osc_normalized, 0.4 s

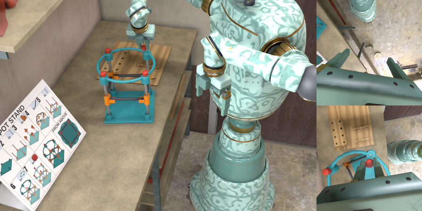R 355 -278 289, -17 -30 -94, -85 52 -1, 23. L 313 253 379, 0 0 -100, -23 97 0, 110. Base. Camera 807 1109 1228, -26 -71 -66, -93 37 -4

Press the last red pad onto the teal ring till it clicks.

[-0.017, -0.012, -0.010, 0.000, 0.000, 0.000, 1.00, 0.000, 0.000, 0.000, 0.000, 0.000, 0.000, -1.00, 0.000, 0.000, 0.000]
